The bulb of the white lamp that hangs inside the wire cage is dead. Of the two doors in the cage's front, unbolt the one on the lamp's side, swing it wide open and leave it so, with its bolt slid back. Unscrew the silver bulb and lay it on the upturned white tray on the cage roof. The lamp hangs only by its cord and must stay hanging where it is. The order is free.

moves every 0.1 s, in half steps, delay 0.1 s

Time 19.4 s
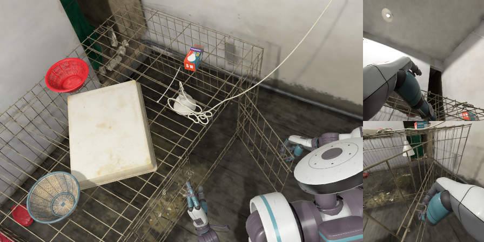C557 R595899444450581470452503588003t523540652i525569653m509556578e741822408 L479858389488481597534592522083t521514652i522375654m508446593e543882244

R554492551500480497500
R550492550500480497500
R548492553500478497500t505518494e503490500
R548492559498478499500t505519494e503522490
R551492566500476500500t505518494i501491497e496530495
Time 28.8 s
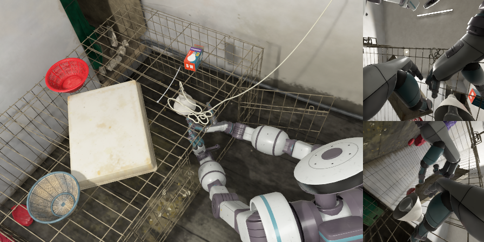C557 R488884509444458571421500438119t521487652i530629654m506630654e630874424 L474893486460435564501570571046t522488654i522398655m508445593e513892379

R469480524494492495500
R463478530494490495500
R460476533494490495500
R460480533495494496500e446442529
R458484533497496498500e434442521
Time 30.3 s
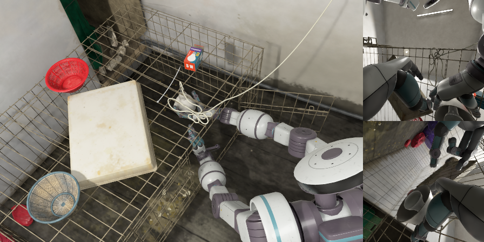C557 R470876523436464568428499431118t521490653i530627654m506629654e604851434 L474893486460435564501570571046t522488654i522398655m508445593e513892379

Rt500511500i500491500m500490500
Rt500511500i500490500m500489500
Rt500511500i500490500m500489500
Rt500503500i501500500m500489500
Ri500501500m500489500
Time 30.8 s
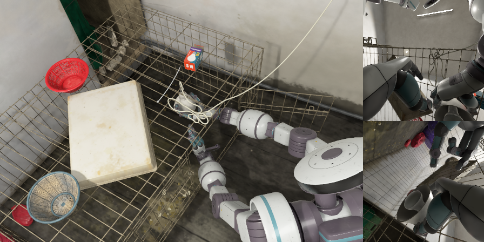C557 R470876523436464568428499431090t521504653i530616654m506613654e604851434 L474893486460435564501570571046t522488654i522398655m508445593e513892379

Rm500489500
R500500500501500498500t500503500i500498500m500501500
Rt500509501i500494501m500502500
Rt500515501i500492501m500500499
Rt500517500i500489501m500497499
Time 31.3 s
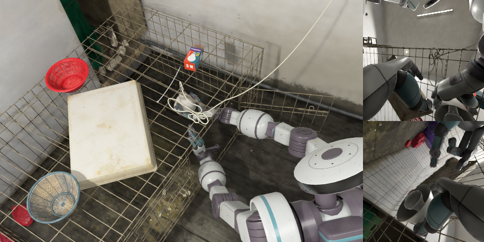C557 R470876523436464568428500431086t522505653i530617654m506607654e604851435 L474893486460435564501570571046t522488654i522398655m508445593e513892378

R498500499497498500500
R499500494496496499500m500497500
R502500491493494500500t501515500
R501500488489490502500
R501498486484488501500
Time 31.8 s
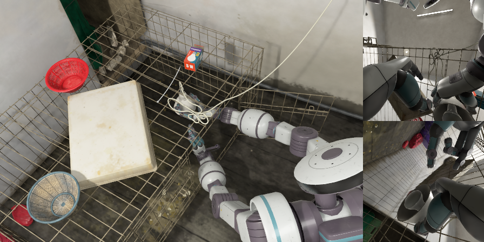C557 R470876522433467567430496429084t521507653i530616654m505606654e605851435 L474893486460435564501570571046t522488654i522398655m508445593e513892379

R500496483483486500500
R503496482483486500500
R503496482483486502500
R503494482483484502500
R504494485482484501500
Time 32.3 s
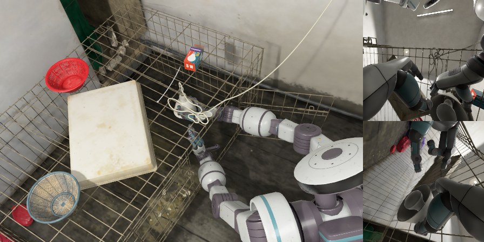C557 R470875517426477563440483422084t520507653i530616654m505606654e609850438 L474893486460435564501570571046t522488654i522398655m508445593e513892379

R506494485483486500500
R505494484484486501500
R505492484483486502500
R504492485482484501500
R506492485482484501500 L500500500
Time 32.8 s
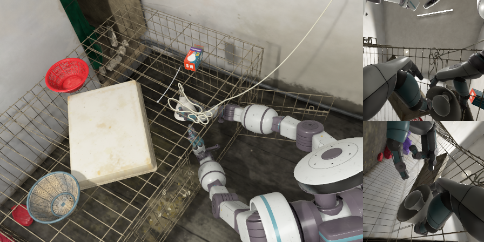C557 R471874512418486555450470419084t520507653i530616654m505606654e612847440 L474893486460435564501570571046t522488654i522398655m508445593e513892379

R505490486482486501500t503515500i499489501
R505490486483488502500
R507492488484488501500
R506494489486488502500
R506494492489490502500
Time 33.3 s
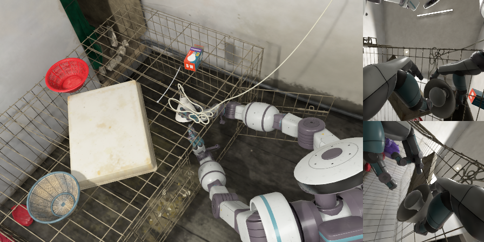C557 R473872508412494546461456419084t521507653i529616654m505606654e614845442 L474893486460435564501570571046t522488654i522398655m508445593e513892379

R503494492492494501500
R504496495493496500500
R502498497494496501500
R501498498
R500500497499498502500
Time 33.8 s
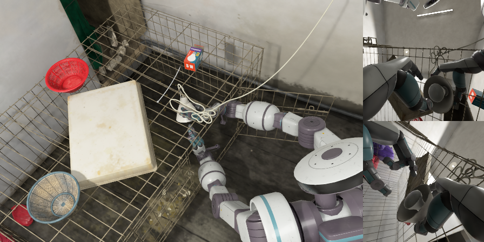C557 R473871507409496542465450420083t521507653i530616654m505606654e614844443 L474893486460435564501570571046t522488654i522398655m508445593e513892379

hold
R500500500
hold
hold
hold
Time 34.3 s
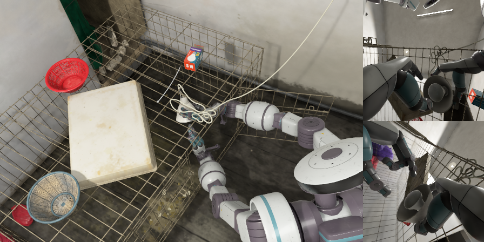C557 R473871507409496541466450420084t521507653i529616654m505606654e614844442 L474893486460435564501570571046t522488654i522398655m508445593e513892379

hold
hold
hold
L499492514499496504500
L497482528498490509500
L496472539500488510500
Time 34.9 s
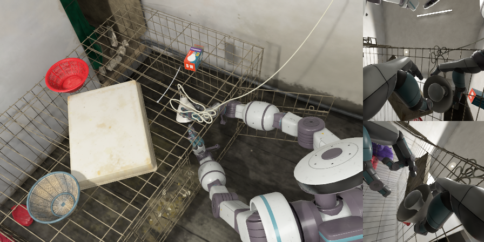C557 R473871507409496541466450420083t521507653i530616654m505606654e614844442 L474893487460435564499570571046t522488654i522398655m508445593e513891380

L496472539498490509500
L496474532499494504500
L497480520
L498484516
L498486513
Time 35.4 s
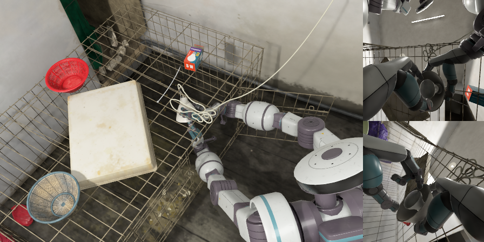C557 R473871507409496541466450420084t521507653i530616654m505606654e614844442 L473886496459432561490570570046t522488654i522398655m508445593e512883391

hold
L499498502
L500500500
hold
Lt500499500i500502500
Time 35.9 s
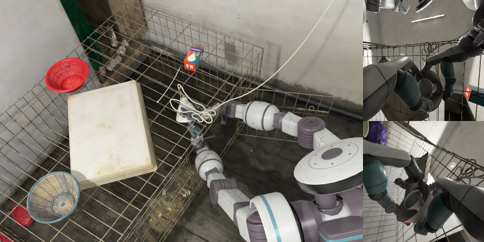C557 R473871507409496541466450420084t521507653i530616654m505606654e614844442 L472884497459432561490570570046t522488654i522398655m508445593e512882392

Lt500495500i500505500
Lt500492500i500508500
Lt499489500i500510500
Lt500489500i500499500
Lt500500499i500501500
R501500498 Lt500499499i500506499m500500499
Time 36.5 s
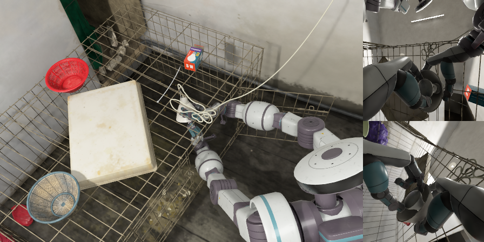C557 R473871507409496541466450420083t521507653i530616654m505606654e613844442 L472884497459432562490570570034t521479654i521403655m508445593e512883392

Lt501497499i501512499m500501496
L500500500500502500500t501492499i502513499
L498498496502516494500i501511499m500500496
L498496493504536485500t500490499i501511499m500500496
L495498494508562473500m500500496
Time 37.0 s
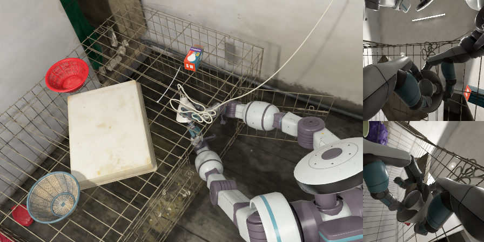C557 R473871507409496542466450420083t521507653i530616655m505606654e613844442 L472884497461433563494570571033t521479653i522406655m508446589e512884390

L492498494514582465500t503490499m500500496
L491500496518592459500m500500496
L493502500521594456500t504489499m500500496e483518460
L493502502525592454500
L495504504528588453500m500499497
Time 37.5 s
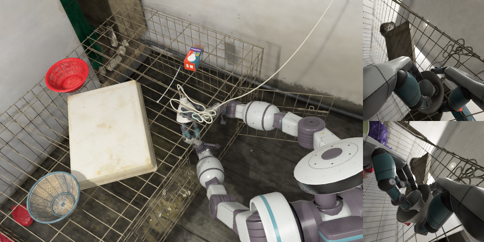C557 R473871507409496542466450420083t520507653i530616655m505606654e614844442 L472884496492431572565552556033t521479653i522407655m508446583e509892376

Rt504514500 L498504506530586450500
L500504507530586447500
L500504507529584444500t501490499m500499499
L502502507529580442500
L505502506528578439500e478512456
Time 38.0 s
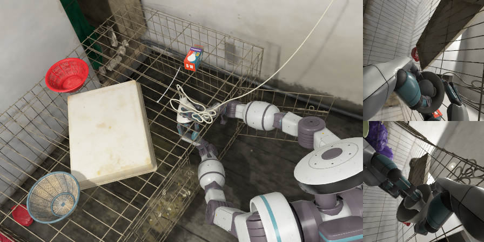C557 R473870506409496541466450420083t521508653i530616655m505606654e614844443 L471884497507413549600503491033t522479653i521406655m508445579e505894369

L506502505526576435500e470510450
L509500504524574431500e466508442
L510498503523574430500
L510496500518574429500
L508496499514570431500
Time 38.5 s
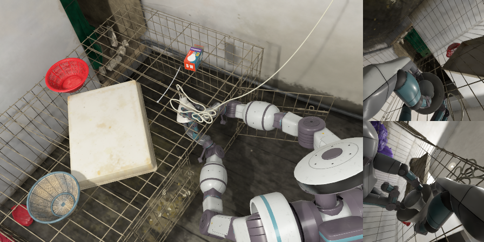C557 R473870506409496541466450420083t521508653i529616654m505606654e614844443 L472884497478407528556464425033t521479653i521406655m508444579e498896357

L505494496509556444500
L502496497503538462500
L500498497499520482500
L498500499
hold
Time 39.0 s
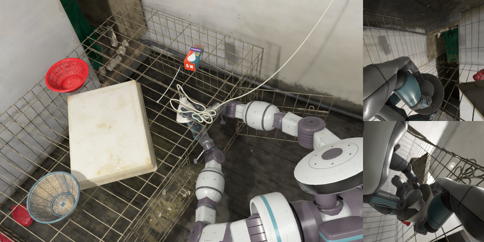C557 R473870506409496541466450420083t522508653i529617654m505606654e614844442 L473884497453419535501460409033t522478653i521405655m508444579e487894344

hold
hold
hold
L499494502t500493499i501509499
L499490504t500498500i500503500
L498490503t500501500i500499500
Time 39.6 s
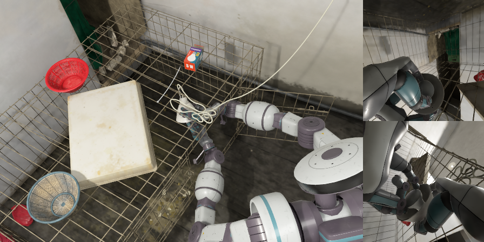C557 R473870506409496541466450420083t522508653i529617654m505606654e614844442 L473884497453419536501459409034t523478653i521405655m508444579e486894344

Rt501513500 L499490502499498502500
L496492502498488513500t499501500
L496500502495472526500t499501500i500501500
L494506501490452547500t499503500i500498500e545512544
L493506502485436564500t499506500i500494500m500501504
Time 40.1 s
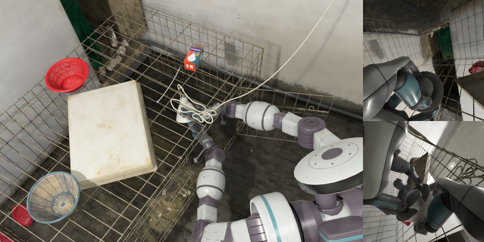C557 R473870506409496541466450420083t522508653i529617654m505606654e614844442 L472882497460414532520458411037t523481653i521402655m508444579e490895347

L493506502480428570500m500500507
L496504499478424569500i501497499m500500507
L494502498475422566500t500501500i501500500m500500507
L495500496474422565500i500501500m500501506e528490556
L496500495472420561500i500501500m500501505
